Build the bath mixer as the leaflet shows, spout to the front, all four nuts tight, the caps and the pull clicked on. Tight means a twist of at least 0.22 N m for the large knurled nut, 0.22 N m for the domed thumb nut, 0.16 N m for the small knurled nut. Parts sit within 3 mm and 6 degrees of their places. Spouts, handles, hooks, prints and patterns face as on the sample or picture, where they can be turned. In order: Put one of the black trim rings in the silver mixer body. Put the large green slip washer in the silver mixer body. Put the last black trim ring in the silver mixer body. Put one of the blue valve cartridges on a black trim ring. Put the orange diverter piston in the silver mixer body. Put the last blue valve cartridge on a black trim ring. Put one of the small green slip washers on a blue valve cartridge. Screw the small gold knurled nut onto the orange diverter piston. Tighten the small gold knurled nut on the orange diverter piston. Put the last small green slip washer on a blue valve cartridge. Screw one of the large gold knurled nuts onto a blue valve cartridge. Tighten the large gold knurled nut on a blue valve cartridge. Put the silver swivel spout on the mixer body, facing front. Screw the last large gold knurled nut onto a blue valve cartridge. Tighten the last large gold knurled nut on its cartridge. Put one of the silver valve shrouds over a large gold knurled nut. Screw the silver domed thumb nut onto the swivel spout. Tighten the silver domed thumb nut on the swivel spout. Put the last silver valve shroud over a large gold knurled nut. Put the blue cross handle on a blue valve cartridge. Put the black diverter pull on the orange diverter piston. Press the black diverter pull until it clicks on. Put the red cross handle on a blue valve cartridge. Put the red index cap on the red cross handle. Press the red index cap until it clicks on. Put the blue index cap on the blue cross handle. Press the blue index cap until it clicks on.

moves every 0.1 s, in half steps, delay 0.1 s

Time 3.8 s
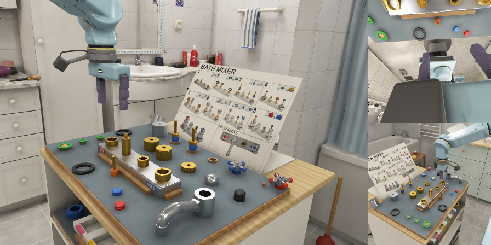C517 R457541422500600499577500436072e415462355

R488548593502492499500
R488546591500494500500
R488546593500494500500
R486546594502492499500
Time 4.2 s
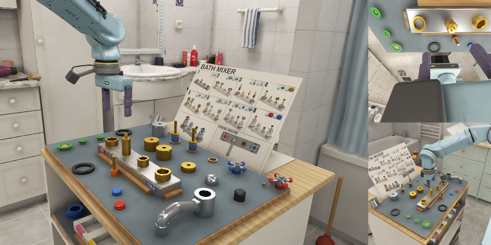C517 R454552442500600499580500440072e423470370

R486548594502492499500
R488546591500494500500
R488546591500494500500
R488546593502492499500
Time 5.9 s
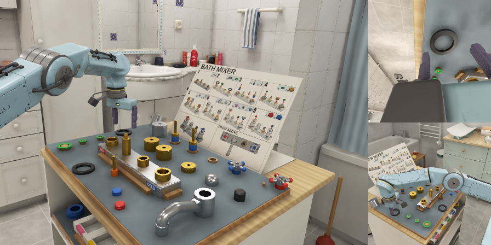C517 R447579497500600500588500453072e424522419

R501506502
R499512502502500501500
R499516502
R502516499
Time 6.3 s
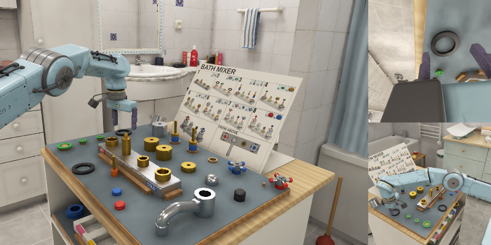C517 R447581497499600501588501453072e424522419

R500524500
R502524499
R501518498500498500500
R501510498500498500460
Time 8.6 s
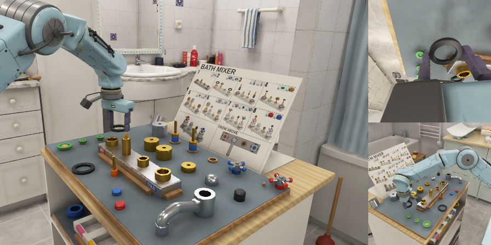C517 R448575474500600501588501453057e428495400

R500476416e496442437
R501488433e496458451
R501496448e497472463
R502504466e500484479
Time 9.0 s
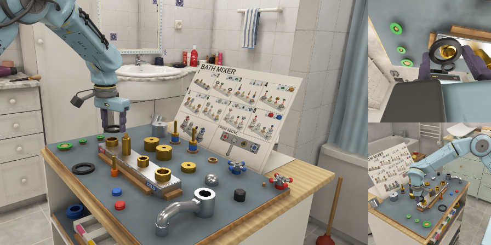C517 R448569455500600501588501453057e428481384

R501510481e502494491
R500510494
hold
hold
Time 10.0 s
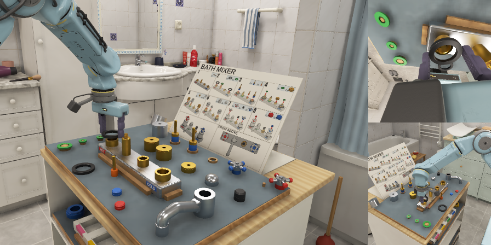C517 R448572452499600501588501453057e428481384

R500524500
R500524500
R499520498
R500518500
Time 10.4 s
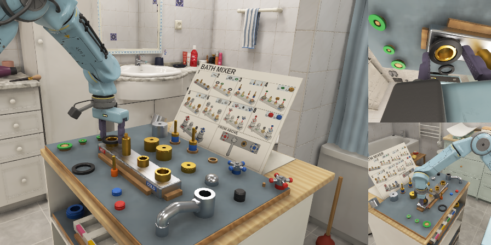C517 R448576452499600501588501453057e429482385

R500510500
hold
hold
R500500500500500500511
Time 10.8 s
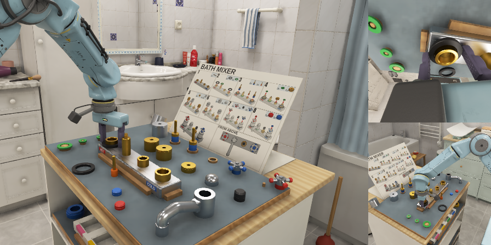C517 R448579452499600501588501453057e430483386

R500500500499502498500
hold
hold
hold
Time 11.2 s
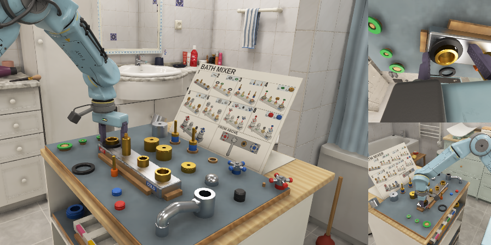C517 R448579452500600500588500452068e429483386

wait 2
R498484501
R490470503500500500488
R468462505
R444466508
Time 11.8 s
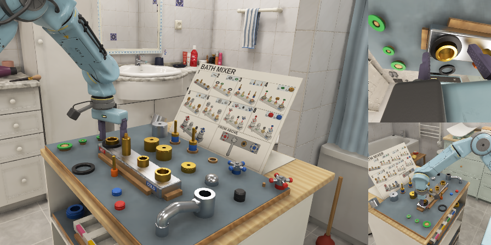C517 R447576452500600501588500452065e428481385

R419480509
R403502510
R401516511500498500500
R414518511
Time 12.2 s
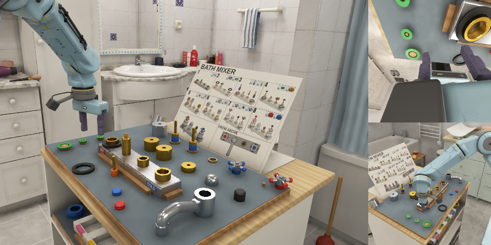C517 R430572454500600501588500452056e419478385

R429518508
R442518507
R466516504
R482512503
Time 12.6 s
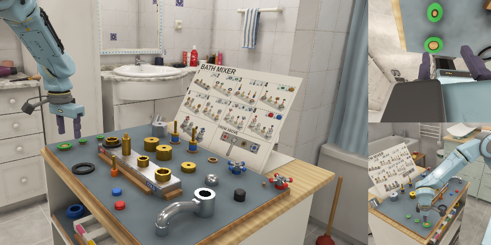C517 R414576456500600501588500453056e413478389

R494506500
hold
R500500500
hold
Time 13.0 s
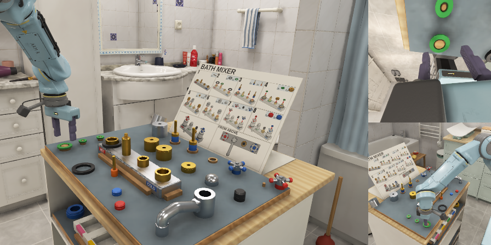C517 R412577456500600501588500453056e412478390

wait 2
R499504502
R497510503
R497516503
R498518501
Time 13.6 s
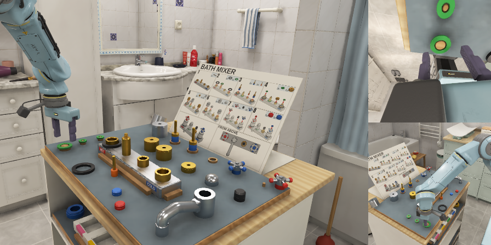C517 R411579457500600501588500453056e412479391

R500522500
R501524498500498500500
R503520497
R504510499500498500460
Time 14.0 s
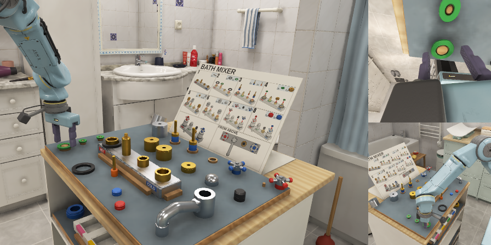C517 R411583457500600500588500453056e412481393

R502504499500500500460
R500502500500502500460
R500500500500502500460
R500500500500500500490
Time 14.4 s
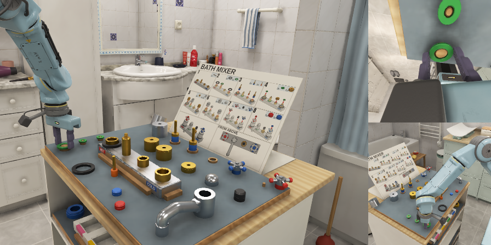C517 R411584457500600501588500453043e413481393

R500500500500500500490
R500500500500500500490
hold
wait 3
R500486500
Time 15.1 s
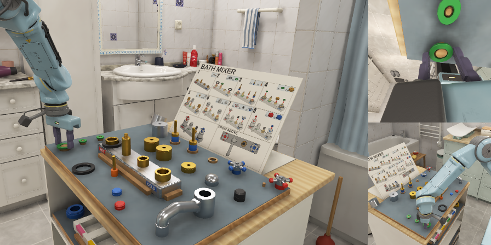C517 R411584457500600500588500453042e413481393

R506470498
R526450490500502500500
R551440481501506502500
R571444471501508502500
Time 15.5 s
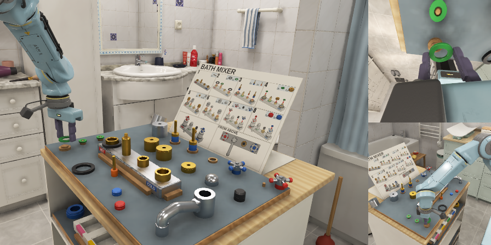C517 R415576455500600501588500452042e413479390

R584456467498508501500
R594464464498508501500
R595468463500508500500
R594472464500510500500
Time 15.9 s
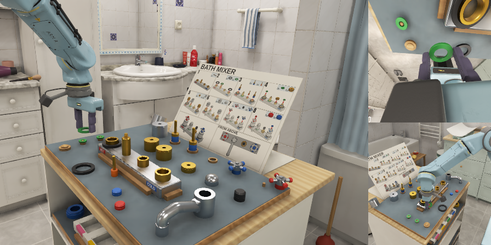C517 R434567448499600500585501447042e418474380

R594474464499510498500
R586476466500508500500e531498472
R575480471500506500500e531500476
R565486474500506500500
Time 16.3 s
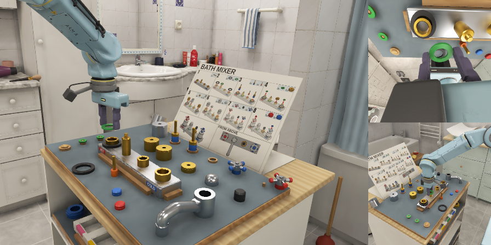C517 R453561440500600500581501441042e425473373

R549492481500506500500
R532498488
R519502492
R507502496
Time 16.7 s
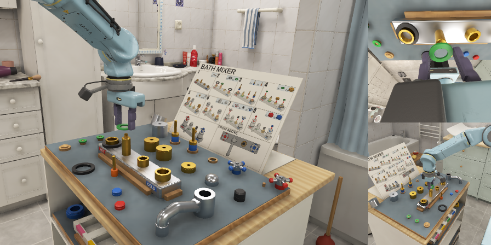C517 R463560436499600500579501439042e429473371

hold
hold
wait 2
R500504500
R500510500
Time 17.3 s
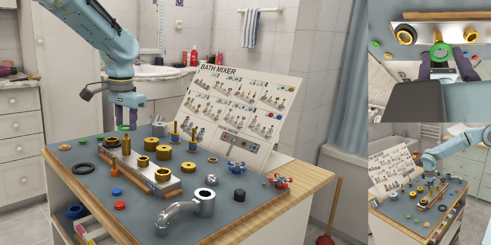C517 R464560436500600500579501439042e429473371

R500516500
R500520500
R500530500
R500540500
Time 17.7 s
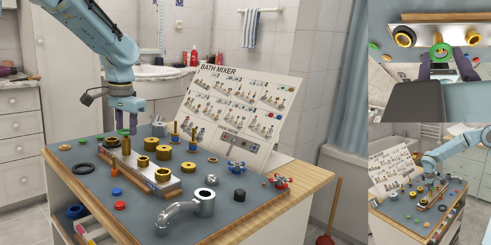C517 R464564436500600500579501439042e430474371

R500546500
R500546500
R498542501
R498536501
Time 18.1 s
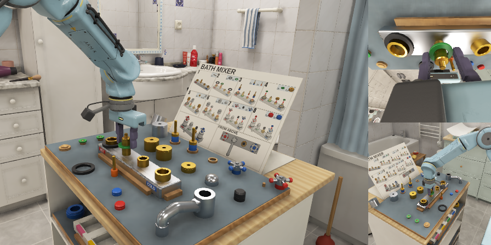C517 R464574436499600500579501439042e433477374

R500526500
R502518499
hold
R500502500
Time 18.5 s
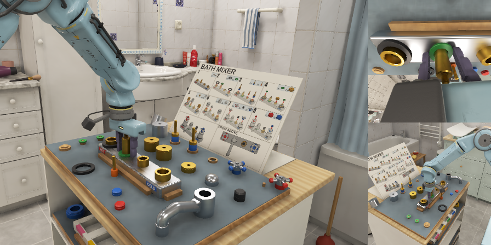C517 R464579436500600500579501439042e434479377

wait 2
R500502500500502500511
hold
R500500500500502500500
hold
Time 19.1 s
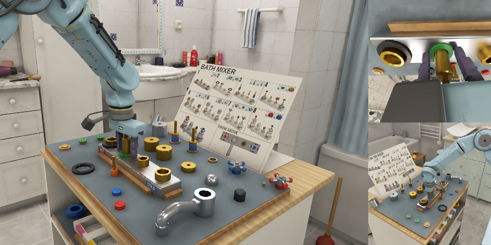C517 R464579436500600500579500438050e434479377

hold
hold
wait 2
R498488501
R492474500500500500519
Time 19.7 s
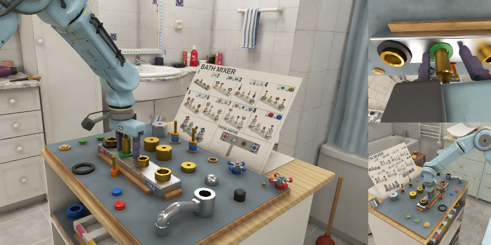C517 R464579436500600500578500438053e434479377

R471460494
R449456484
R425468472
R413492467500498500500
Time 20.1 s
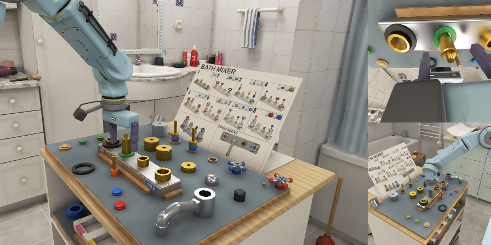C517 R458571434500600500578500438072e429474373

R414510469
R426522474
R448532480
R467536489
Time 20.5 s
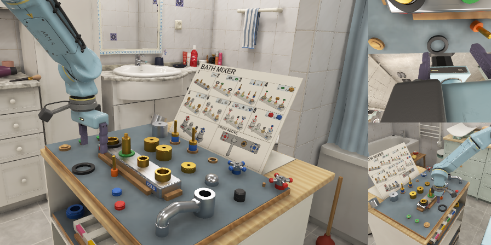C517 R439572428500600500579500438072e419468369

R486530494
R495522497
hold
hold
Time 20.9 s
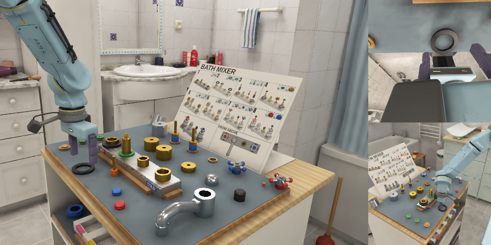C517 R435579426500600500579500438072e419469371

R500500500
hold
hold
R500504500
R501510502
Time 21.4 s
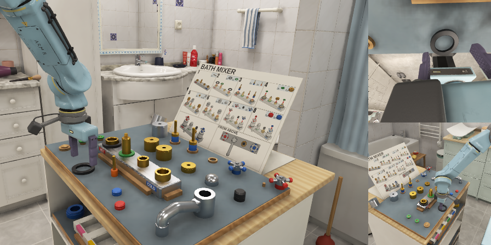C517 R435579426500600500579500438072e419469371

R501516502
R500518500
R499520498
R500522500
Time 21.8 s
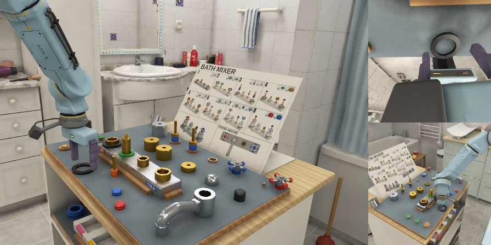C517 R435583426500600500579500439072e420471373

R502518499500498500500
R504512499500498500460
R501504498500500500460
R500502500500502500460
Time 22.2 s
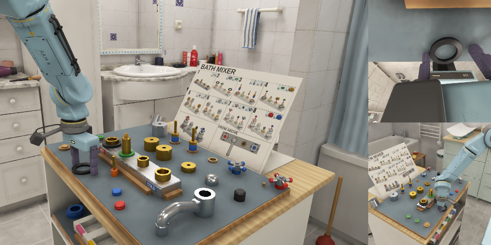C517 R436586426500600500579500439065e422472375

R500500500500502500460
R500500500500500500490
R500500500500500500490
R500500500500500500490
